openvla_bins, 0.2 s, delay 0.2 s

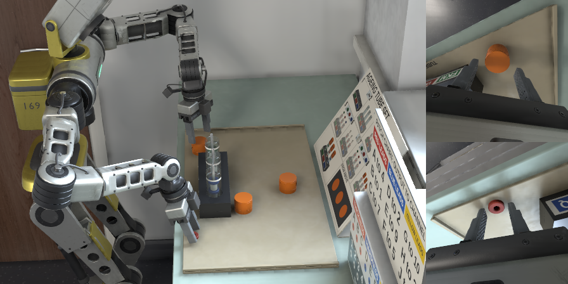R -50 230 1815, 32 81 49, 14 -55 82, 40. L -40 -25 2119, 11 86 50, 57 -46 68, 66. Base. Camera 1214, -3 -84 -55

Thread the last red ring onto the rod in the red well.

128 128 128 128 128 128 92 128 128 128 128 128 128 154 128 128 128
